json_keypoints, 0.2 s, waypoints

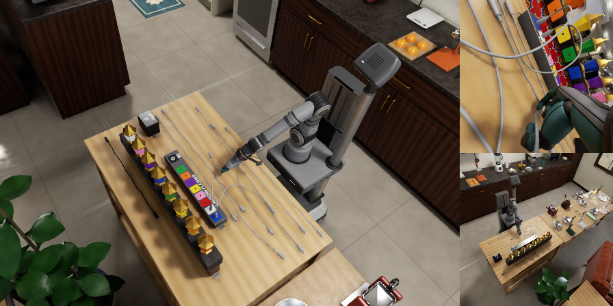R 449 -76 22, 0 -35 -94, 100 0 0, 18, tips 14 18 91, 14 60 92, 6 37 62. Base. Camera 1065 677 1444, -38 -46 -80, -82 58 5
{"arm": {"points": [448.8, -34.7, 134.6, 429.8, -76.3, 22.1, 467.3, -76.4, 22.1], "thumb": [13.9, 18.4, 90.6], "index": [14.1, 60.1, 91.5], "middle": [5.5, 37.0, 61.9]}, "base": [0.0, 0.0, 0.000]}

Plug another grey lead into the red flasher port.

{"arm": {"points": [439.0, -35.7, 145.5, 417.5, -77.3, 33.0, 460.1, -77.5, 32.9], "thumb": [13.9, 16.4, 90.6], "index": [14.1, 62.1, 91.5], "middle": [5.5, 36.5, 61.4]}}
